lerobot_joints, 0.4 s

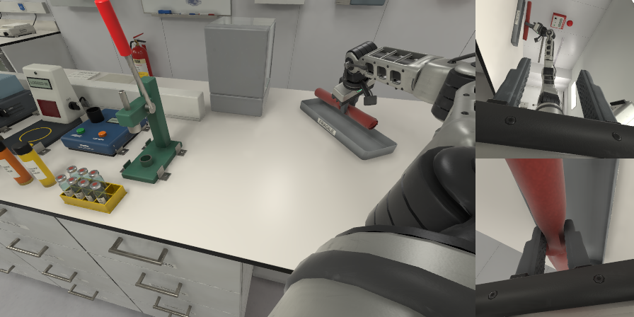R joints 95 91 -101 57 -110 64 -6, 312 -800 92, 10 -49 -86, 39 82 -42, 22. L joints 102 82 -117 116 9 52 160, 372 169 236, 10 -99 3, 0 3 100, 55. Torso joints 466. Base. Head -45 40. Camera 100 -60 429, 54 -54 -64, -71 -71 0
{"right_j1.pos": 95.3, "right_j2.pos": 91.1, "right_j3.pos": -101.3, "right_j4.pos": 57.2, "right_j5.pos": -109.9, "right_j6.pos": 64.2, "right_j7.pos": -5.8, "right_grip.pos": 20, "left_j1.pos": 102.4, "left_j2.pos": 82.2, "left_j3.pos": -117.4, "left_j4.pos": 115.9, "left_j5.pos": 8.7, "left_j6.pos": 52.2, "left_j7.pos": 160.2, "left_grip.pos": 50, "t1.pos": 465.8, "forward.pos": 0.0, "left.pos": 0.0, "turn_left.pos": 0.0, "pan.pos": -45.0, "tilt.pos": 40.0}

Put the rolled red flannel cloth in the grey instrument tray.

{"right_j1.pos": 88.1, "right_j2.pos": 89.5, "right_j3.pos": -106.6, "right_j4.pos": 55.1, "right_j5.pos": -104.4, "right_j6.pos": 54.2, "right_j7.pos": -2.2, "right_grip.pos": 11, "left_j1.pos": 102.4, "left_j2.pos": 82.2, "left_j3.pos": -117.4, "left_j4.pos": 115.9, "left_j5.pos": 8.6, "left_j6.pos": 52.2, "left_j7.pos": 160.2, "left_grip.pos": 50, "t1.pos": 465.8, "forward.pos": 0.0, "left.pos": 0.0, "turn_left.pos": 0.0, "pan.pos": -45.0, "tilt.pos": 40.0}
